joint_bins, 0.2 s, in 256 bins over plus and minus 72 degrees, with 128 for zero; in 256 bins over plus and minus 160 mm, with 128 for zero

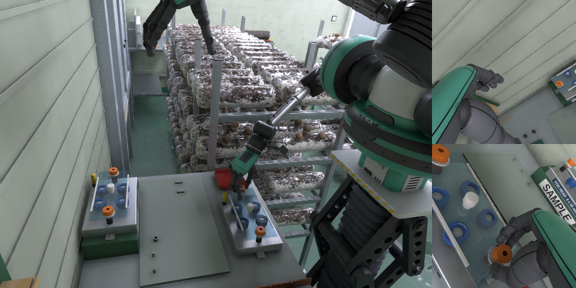R joints -40 63 -1 127 39 -35 9, 290 -256 83, -1 0 -100, 87 50 -1, 28, tips 15 25 124, 24 69 125, 6 67 125, -10 43 56, -22 41 51. L joints 121 5 -86 61 -97 91 -124, 533 -51 606, 0 0 -100, -100 0 0, 96, tips 15 12 123, 21 -106 124, 4 -106 125, -13 -107 122, -28 -104 102. Torso joints 448. Base. Camera 603 526 720, -22 -85 -48, -97 22 6

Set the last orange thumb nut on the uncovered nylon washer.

145 145 111 120 173 137 78 79 128 128 128 128 128 128 128 129 128 128 127 129 128 127 129 128 128 128 127 128 128 128 255 128 128 128 128 128 128 128 128 128 128 128 128 128 128 128 128 128 128 128
